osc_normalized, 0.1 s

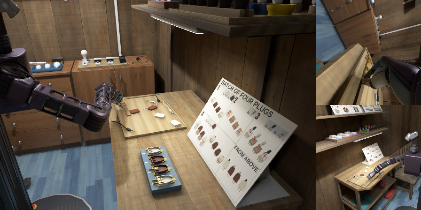R 506 138 36, 55 4 -83, 14 98 14, 0, tips 13 32 105, 14 42 105, 6 37 60, -8 34 54, -18 33 48. Base. Camera 270 -1044 587, 33 85 -42, 93 -37 -2

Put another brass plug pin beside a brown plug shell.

[0.000, 0.000, 0.012, 0.000, 0.000, 0.000, 1.00, 0.000, 0.000, 0.000, 0.000, 0.000, 0.000, 0.000, 0.000, 0.000, 0.000, 0.000, 0.000, 0.000, 0.000, 0.000, 0.000, 0.000, 0.000]
